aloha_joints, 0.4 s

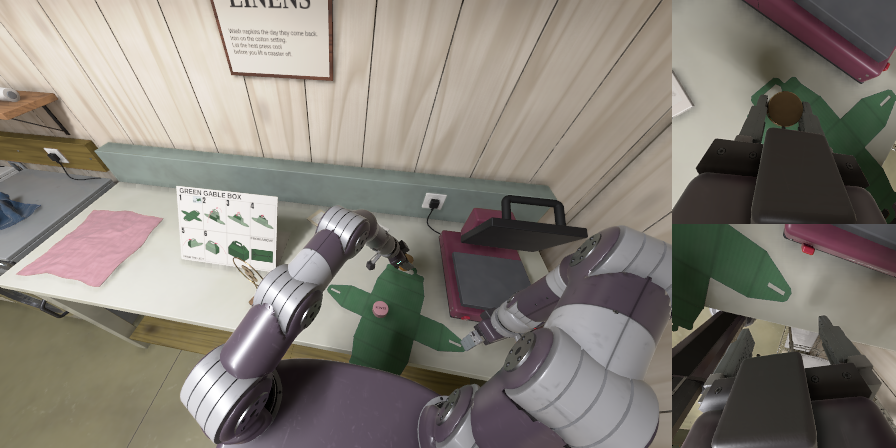R joints 35 20 40 108 6 12 -66, 314 -362 136, 2 1 -100, 43 -90 0, 94. L joints -26 69 1 75 82 23 -114, 561 -159 123, 26 -57 -78, -92 -40 -1, 46. Torso joints 922. Base. Camera 22 11 871, 67 11 -74, 16 -99 0
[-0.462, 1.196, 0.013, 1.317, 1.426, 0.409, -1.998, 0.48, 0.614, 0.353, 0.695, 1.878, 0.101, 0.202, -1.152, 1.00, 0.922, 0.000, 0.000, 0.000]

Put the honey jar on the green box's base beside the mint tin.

[-0.477, 1.138, 0.083, 1.389, 1.352, 0.571, -2.227, 0.38, 0.350, 0.499, 0.619, 1.672, 0.103, 0.350, -1.257, 1.00, 0.922, 0.000, 0.000, 0.000]
